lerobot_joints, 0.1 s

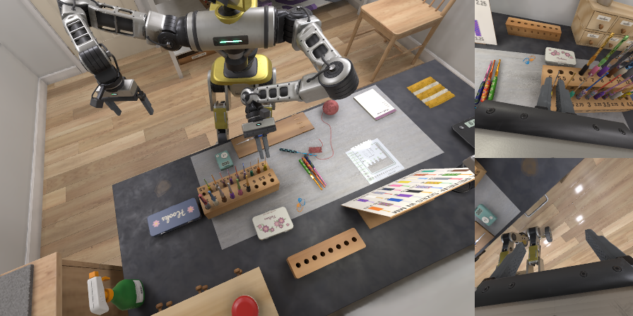R joints -7 112 19 123 -65 88 -143, 323 -336 254, 0 0 -100, 0 -100 0, 110. L joints 97 20 -124 131 30 -103 134, 427 115 129, 83 22 -51, 26 -97 0, 10. Torso joints 348. Base. Camera 822 113 835, -47 -12 -87, -6 99 -10
{"right_j1.pos": -6.8, "right_j2.pos": 112.0, "right_j3.pos": 19.1, "right_j4.pos": 122.8, "right_j5.pos": -65.4, "right_j6.pos": 87.6, "right_j7.pos": -142.7, "right_grip.pos": 100, "left_j1.pos": 97.5, "left_j2.pos": 19.8, "left_j3.pos": -124.2, "left_j4.pos": 130.8, "left_j5.pos": 29.6, "left_j6.pos": -102.8, "left_j7.pos": 134.5, "left_grip.pos": 9, "t1.pos": 347.7, "forward.pos": 0.0, "left.pos": 0.0, "turn_left.pos": 0.0}

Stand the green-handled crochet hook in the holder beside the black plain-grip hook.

{"right_j1.pos": -7.0, "right_j2.pos": 112.0, "right_j3.pos": 19.0, "right_j4.pos": 123.0, "right_j5.pos": -65.7, "right_j6.pos": 87.3, "right_j7.pos": -142.5, "right_grip.pos": 100, "left_j1.pos": 98.9, "left_j2.pos": 25.1, "left_j3.pos": -119.3, "left_j4.pos": 132.7, "left_j5.pos": 38.9, "left_j6.pos": -99.0, "left_j7.pos": 130.9, "left_grip.pos": 9, "t1.pos": 350.2, "forward.pos": -0.1, "left.pos": 0.0, "turn_left.pos": 0.0}
